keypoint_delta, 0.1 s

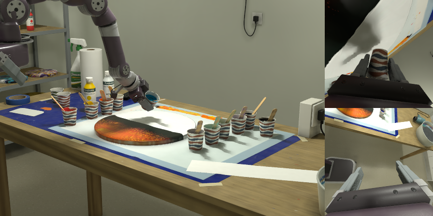R -404 306 1325, 56 77 31, 80 -40 -46, 94. L -58 549 2053, 48 71 51, -5 -56 83, 53. Camera 1405, 0 27 96, 100 1 0

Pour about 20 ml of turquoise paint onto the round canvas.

R500500500501500499500500499 L507503490489490511482497527
